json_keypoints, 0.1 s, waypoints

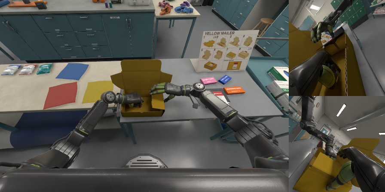R 466 -83 902, 4 70 -71, 6 71 70, 96, tips 15 -13 123, 21 102 125, 4 103 125, -12 104 122, -28 103 103. L 458 27 815, 11 -32 -94, -28 90 -34, 0, tips 21 -44 80, 18 -44 123, 6 -43 74, -10 -40 66, -22 -38 60. Base. Head 0 54. Camera 95 -2 1430, 59 0 -81, 0 -100 0
{"right": {"points": [461.9, -166.9, 987.5, 463.2, -124.4, 861.1, 469.7, -41.7, 942.2], "thumb": [14.9, -12.9, 122.6], "index": [20.9, 102.0, 124.9], "middle": [3.9, 103.4, 125.1], "ring": [-12.2, 103.9, 121.9], "little": [-27.7, 102.7, 103.2]}, "left": {"points": [445.3, 65.2, 927.8, 455.3, 35.9, 811.5, 461.0, 17.9, 818.2], "thumb": [21.1, -43.9, 80.2], "index": [17.9, -44.1, 122.8], "middle": [5.9, -43.5, 74.3], "ring": [-9.7, -40.0, 66.3], "little": [-22.2, -38.4, 59.5]}, "base": [0.0, 0.0, 0.000], "head": [-0.001, 0.944]}

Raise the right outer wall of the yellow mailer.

{"right": {"points": [460.8, -169.2, 980.6, 462.7, -124.3, 855.7, 469.7, -44.5, 936.0], "thumb": [14.9, -12.4, 122.8], "index": [20.9, 95.4, 125.3], "middle": [3.9, 95.7, 125.1], "ring": [-12.2, 97.3, 121.8], "little": [-27.6, 97.2, 106.1]}, "left": {"points": [443.4, 66.8, 919.0, 452.1, 39.2, 802.1, 457.8, 21.1, 808.5], "thumb": [21.7, -44.7, 80.5], "index": [19.9, -34.3, 117.9], "middle": [5.9, -43.4, 74.6], "ring": [-10.0, -39.9, 66.2], "little": [-22.0, -38.0, 60.0]}, "base": [-0.1, 0.1, 0.001], "head": [-0.012, 0.940]}
